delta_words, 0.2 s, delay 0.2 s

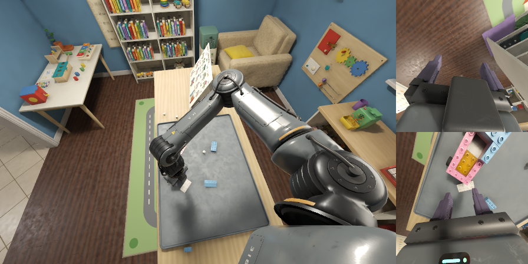R -91 702 184, 0 100 1, 61 0 79, 48. L -390 734 -542, 0 100 0, 58 0 82, 94. Base. Head -55 58. Camera 832, 0 85 53, 100 0 0

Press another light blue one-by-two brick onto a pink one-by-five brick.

R right 12 near 74 ccw 35 L right 0 B500500500
